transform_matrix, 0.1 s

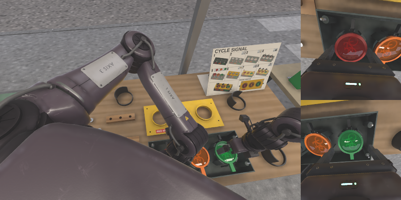R 388 -229 140, -1 0 -100, 58 -81 -1, 110. L 234 -9 102, 0 0 -100, 58 -81 0, 99. Base. Camera 117 30 742, 47 25 -85, 47 -88 0
right matrix: 0.814 0.581 -0.005 0.388 0.581 -0.814 0.003 -0.229 -0.002 -0.005 -1.000 0.140; gripper: 0.110
left matrix: 0.813 0.583 0.000 0.234 0.583 -0.813 0.004 -0.009 0.002 -0.003 -1.000 0.102; gripper: 0.099
base: 0.000 0.000 0.000

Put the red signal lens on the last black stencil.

right matrix: 0.814 0.581 -0.005 0.388 0.581 -0.814 0.003 -0.229 -0.003 -0.005 -1.000 0.140
left matrix: 0.813 0.583 0.000 0.233 0.583 -0.813 0.004 -0.008 0.003 -0.003 -1.000 0.103; gripper: 0.093
